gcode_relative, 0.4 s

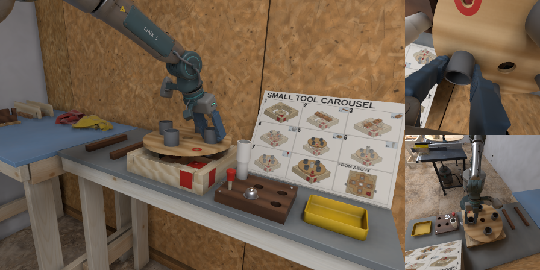R 764 -121 951, 46 -3 -89, 2 100 -2, 47. Camera 102 -562 1182, 79 55 -28, 58 -82 4

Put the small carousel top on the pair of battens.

G91 G1 X-3.8 Y66.2 Z25.1 A0.0 B0.1 C3.5 S37.6
